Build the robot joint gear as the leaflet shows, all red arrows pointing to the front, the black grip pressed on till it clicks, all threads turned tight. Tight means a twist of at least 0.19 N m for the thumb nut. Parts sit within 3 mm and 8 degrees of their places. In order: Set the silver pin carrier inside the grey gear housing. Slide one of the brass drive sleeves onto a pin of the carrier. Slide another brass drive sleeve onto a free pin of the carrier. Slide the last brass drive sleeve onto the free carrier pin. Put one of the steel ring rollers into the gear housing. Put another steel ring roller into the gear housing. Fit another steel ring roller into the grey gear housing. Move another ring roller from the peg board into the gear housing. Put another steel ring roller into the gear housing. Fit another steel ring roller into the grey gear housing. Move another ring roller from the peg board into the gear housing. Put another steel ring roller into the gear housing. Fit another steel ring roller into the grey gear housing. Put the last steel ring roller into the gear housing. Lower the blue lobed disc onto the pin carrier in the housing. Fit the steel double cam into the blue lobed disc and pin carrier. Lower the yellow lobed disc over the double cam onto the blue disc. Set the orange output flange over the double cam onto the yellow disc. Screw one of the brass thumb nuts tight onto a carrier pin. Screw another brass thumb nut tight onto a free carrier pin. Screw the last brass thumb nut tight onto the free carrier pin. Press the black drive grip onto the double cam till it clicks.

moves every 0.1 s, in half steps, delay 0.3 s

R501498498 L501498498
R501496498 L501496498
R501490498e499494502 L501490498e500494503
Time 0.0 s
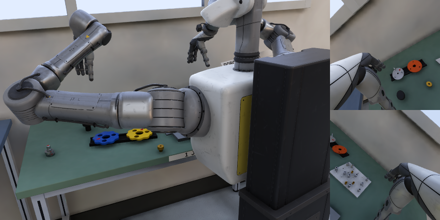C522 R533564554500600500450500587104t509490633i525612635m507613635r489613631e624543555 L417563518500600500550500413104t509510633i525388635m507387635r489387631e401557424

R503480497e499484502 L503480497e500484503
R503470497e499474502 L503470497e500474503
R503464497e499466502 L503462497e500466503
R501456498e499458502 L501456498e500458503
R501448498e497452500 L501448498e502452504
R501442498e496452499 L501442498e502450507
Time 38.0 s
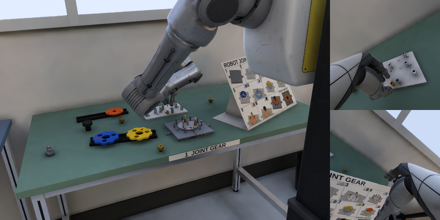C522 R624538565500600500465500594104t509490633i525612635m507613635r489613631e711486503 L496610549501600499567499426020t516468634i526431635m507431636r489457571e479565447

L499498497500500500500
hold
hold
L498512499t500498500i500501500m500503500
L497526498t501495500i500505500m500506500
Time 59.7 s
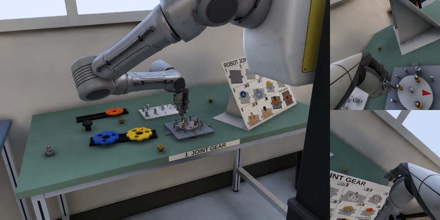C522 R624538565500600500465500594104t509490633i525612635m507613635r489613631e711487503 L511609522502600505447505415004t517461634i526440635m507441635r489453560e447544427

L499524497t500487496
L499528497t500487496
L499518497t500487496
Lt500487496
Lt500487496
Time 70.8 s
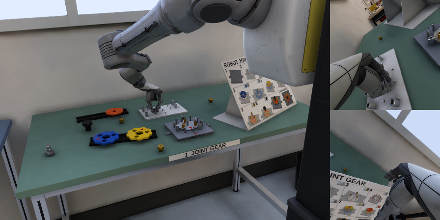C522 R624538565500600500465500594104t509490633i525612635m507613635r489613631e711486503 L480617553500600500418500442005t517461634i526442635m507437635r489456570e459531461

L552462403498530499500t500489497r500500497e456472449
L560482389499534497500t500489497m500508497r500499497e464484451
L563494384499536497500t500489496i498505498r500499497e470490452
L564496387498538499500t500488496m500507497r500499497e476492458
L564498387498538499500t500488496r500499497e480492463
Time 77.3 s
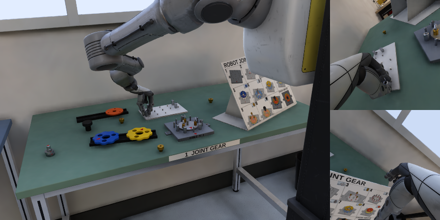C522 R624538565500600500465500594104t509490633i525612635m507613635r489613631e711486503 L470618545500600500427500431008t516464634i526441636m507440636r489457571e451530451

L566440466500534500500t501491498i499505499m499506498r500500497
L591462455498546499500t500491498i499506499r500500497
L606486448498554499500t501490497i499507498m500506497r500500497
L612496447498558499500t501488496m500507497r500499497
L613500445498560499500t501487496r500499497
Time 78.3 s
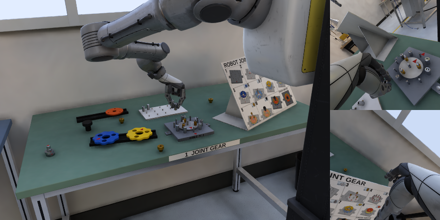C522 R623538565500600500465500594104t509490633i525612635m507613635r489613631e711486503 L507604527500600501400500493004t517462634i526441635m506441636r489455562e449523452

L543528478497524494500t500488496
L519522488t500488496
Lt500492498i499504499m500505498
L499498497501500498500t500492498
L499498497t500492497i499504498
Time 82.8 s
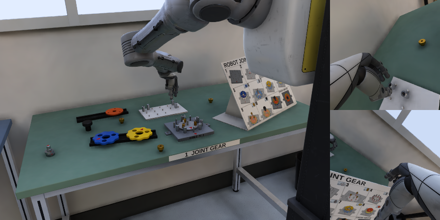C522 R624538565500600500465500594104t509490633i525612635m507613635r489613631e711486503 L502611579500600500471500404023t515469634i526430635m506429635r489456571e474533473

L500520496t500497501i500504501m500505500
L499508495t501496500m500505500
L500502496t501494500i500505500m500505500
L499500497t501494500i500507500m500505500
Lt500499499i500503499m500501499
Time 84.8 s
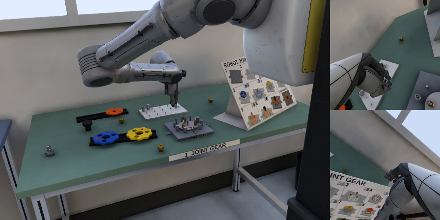C522 R624538565500600500465500594104t509490633i525612635m507613635r489613631e711486503 L502604534499600501480501402003t517459634i526438636m507442635r489455561e448538439

L499520418505496499500t501488496m499504498
L500532452t501488496
L500524477t501488496
L500510493t501488496
Lt501490497m500502499
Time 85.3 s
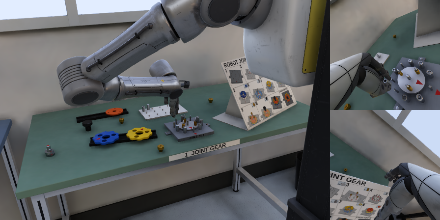C522 R624538564500600500465500594104t509490633i525612635m507613635r489613631e711487503 L502607509500600506484506402003t517459634i526438636m506442635r489454560e443542414

Lt500492497i498507497
L500500496t500492497
L500506496t500492497
L498514496501498498500t500491498m501501500
L498524496t500491498
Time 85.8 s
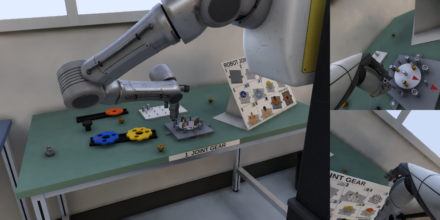C522 R623538565500600500465500594104t509490633i525612635m507613635r489613631e711487503 L502609508501600505483505402003t517460634i526438636m506442634r489454560e443544411

L499528497t500491498
L501520498t500491497
Lt500491497
Lt500491497
Lt500491497m500502499
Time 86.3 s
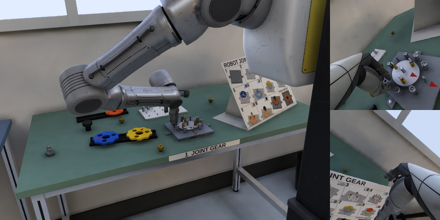C522 R623538565500600500465500594104t509490633i525612635m507613635r489613631e711487503 L501614507501600506484506401004t517460634i526438635m507441635r489454560e445547410

Lt500493498i499506498
L499502497t500498500i500502500m500501500
L499506497t500501500i500499500m500499500
L501508498
L501506498t500501500m500499500
Lt500501500i500499500m500499500
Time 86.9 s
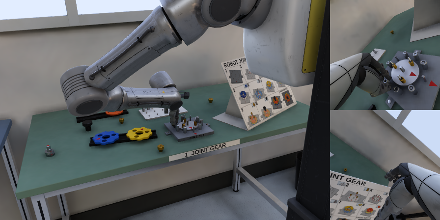C522 R623538565500600500465500594104t509490633i525612635m507613635r489613631e711487503 L501615507501600506484506401005t517460634i527437636m507441635r489454560e445548409

L499498497t500503500i500497500m500496500
L499494497t499506500i499493500m500490500r500501503
L501488498t499506500i499493500m500488500r500501506
L501466503t499505500i500496500m500493500r500501506
L500446516497500501500i500500499m500499500r500501506
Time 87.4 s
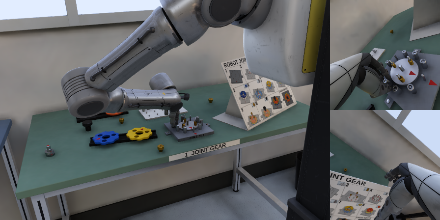C522 R623538565500600500465500594104t509490633i525612635m507613635r489613631e711487503 L501616507501600506484506401011t516463634i526434636m507437635r489454560e446548409

L503450559495496501500i500501500r500501505
L507468603492494502500r500501504e514482615
L509484628492492502500e531490629
L509492632495492501500e543496622
L509496632500492500500e552500613
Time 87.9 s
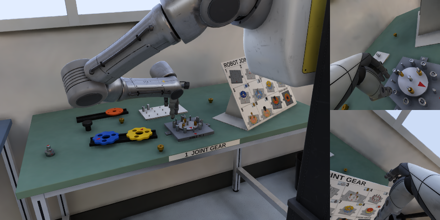C522 R623538564500600500465500594104t509490633i525612635m507613635r489613631e711487503 L502607516501600503486503401023t515469634i526430635m507430635r489456569e444544416

L508496630503492499500
L507496627502492501500
L507502620502492501500
L507516592503494502500
L503528555503496502500
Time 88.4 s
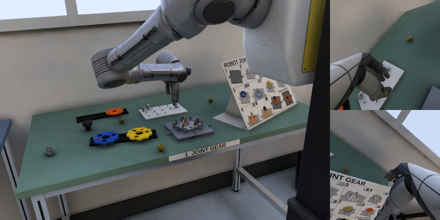C522 R624538565500600500465500594104t509490633i525612635m507613635r489613631e711486503 L504606551501600499493499400023t515469634i526430636m507430635r489456571e456542447

L499520522
L496506502503498499500
hold
hold
L498512499502500501500t500498500i500503500m500501500
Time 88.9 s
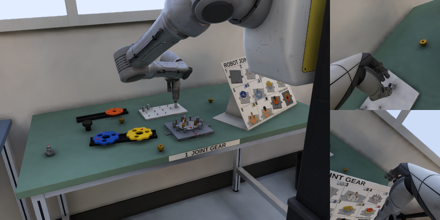C522 R624538565500600500465500594104t509490633i525612635m507613635r489613631e711486503 L506610569500600499497499400023t515469634i526430636m507430635r489456571e469543463

L500524500t501495500i500506500m500505500
L499530497t501495500i500506500
L498528496t501495500i500506500m500505500
L498522496t501495500i500506500m500505500
L500512496t501496500i500506500m500505500
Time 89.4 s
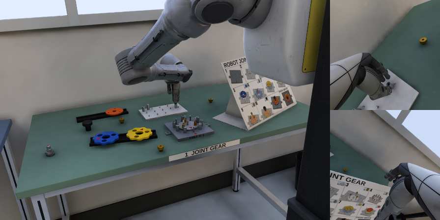C522 R624538565500600500465500594104t509490633i525612635m507613635r489613631e711486503 L506614569500600500497500400016t516466634i526434636m507433635r489456571e471545462

Li500507499m500505500
L499502497t500496499i499503499m500501499
L499500497t501490497i499503498m500502498r500500498
L499494497t502484494i498505497m499504497r500500497
L498472496t501485494m499506497r500500497e490482506
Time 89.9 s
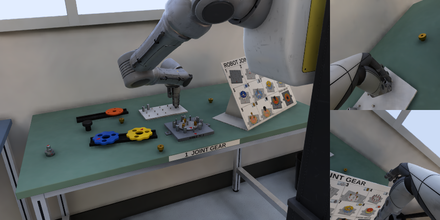C522 R624538565500600500465500594104t509490633i525612635m507613635r489613631e711486503 L506618568500600500497500400006t516463635i526441636m507439636r489456571e473547462

L500448493t501486495i498508497m500507497r500500497e477470503
L508434466500506500500t501488496i498509497m500507497r500500497
L519436435500510500500t501488496r500500497
L528458408500514500500t501488496r500499497
L534486390498518499500t501488496r500499497
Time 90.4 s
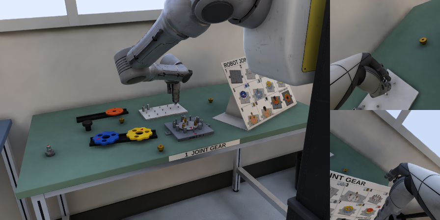C522 R624538565500600500465500594104t509490633i525612635m507613635r489613631e711486503 L506611567500600501497501400004t517459633i526440635m507438635r489456567e470544462

L535500384498520499500t500488496r500499497e458506436
L535502384501520498500t500488496e461506436
L537504385504518498500t500487496r500499498
L533508392504518498500t500487496
L524520419504514498500t500487496r500499499
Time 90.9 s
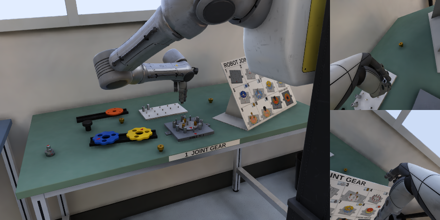C522 R624538565500600500465500594104t509490633i525612635m507613635r489613631e711486503 L514604542499600502482501402004t517460634i526441635m506438635r489455562e457543448

L514530452504508498500t500487496
L506522478t500489496i498506498m500505498
L502508492t500491497i499505498m500504498
Lt500491497
Lt500491497
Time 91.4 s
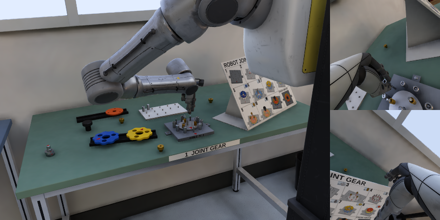C522 R624538564500600500465500594104t509490633i525612635m507613635r489613631e711487503 L520609522501600506471506404004t517460634i526441635m506439635r489454560e452549431

L499500497t499491497
L499506497t499491497
L500514496501502498500t499491497
L499524497t499491497m500504499
L499528497t499491497
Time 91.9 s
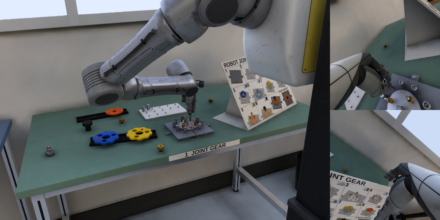C522 R624538565500600500465500594104t509490633i525612635m507613635r489613631e711487503 L520610522501600506471506404004t517460634i526441635m507438635r489454560e452550431

L499518497t499491497
L499506497t499491497
Lt499491497
Lt499491497
Lt499493498i499504499m500504498
